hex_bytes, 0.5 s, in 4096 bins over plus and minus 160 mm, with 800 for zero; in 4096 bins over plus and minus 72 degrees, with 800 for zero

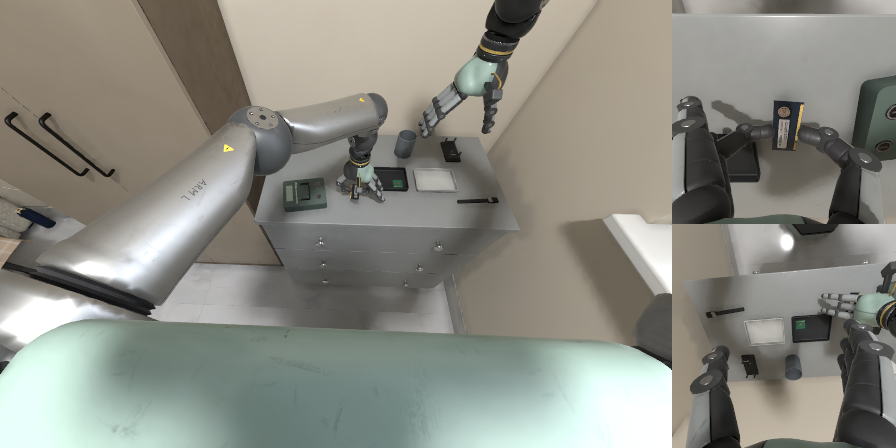R 287 337 481, 0 100 0, -100 0 4, 126, tips 0 -75 145, 23 74 147, 0 74 147, -23 74 147. L 68 606 503, 0 100 3, -99 0 11, 23, tips 0 24 130, 23 -93 137, 0 -17 131, -23 -87 141. Camera 648, 0 85 52, 100 0 0

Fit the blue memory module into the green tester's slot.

800802800800800800000800800800800800800800800800800800800834A3A6B78137FDC72EE880080080080080080080080080080081380A
